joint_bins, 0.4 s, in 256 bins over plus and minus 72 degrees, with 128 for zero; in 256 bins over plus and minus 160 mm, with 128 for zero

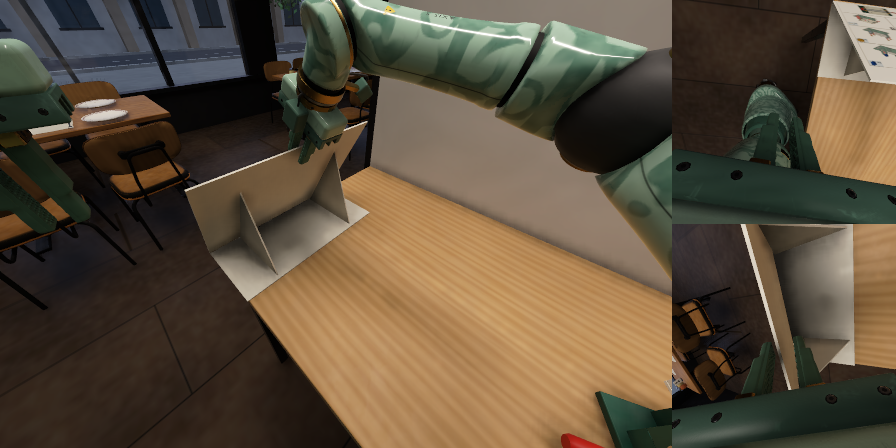R joints 122 5 -90 68 -106 82 85, 618 79 257, 35 36 -86, -59 -63 -50, 23. L joints 151 60 -95 120 -102 138 -128, 356 260 316, 0 0 -100, 63 -78 0, 14. Torso joints 227. Base. Head 1 42. Camera 199 1 447, 74 1 -67, 1 -100 0

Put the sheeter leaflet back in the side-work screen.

128 128 128 129 128 128 129 0 128 128 128 128 128 128 128 33 128 128 128 128 128 128
